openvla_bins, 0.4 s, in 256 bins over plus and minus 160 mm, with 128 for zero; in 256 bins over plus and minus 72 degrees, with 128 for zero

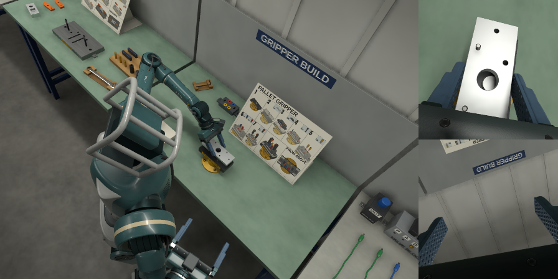R -7 266 831, 49 -64 59, -84 -52 15, 110. L 41 46 1378, 39 84 38, -69 53 -49, 57. Base. Camera 1253, 11 -56 -82

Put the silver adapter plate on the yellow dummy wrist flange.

128 128 128 128 128 128 255 124 135 134 128 128 128 104 128 128 128
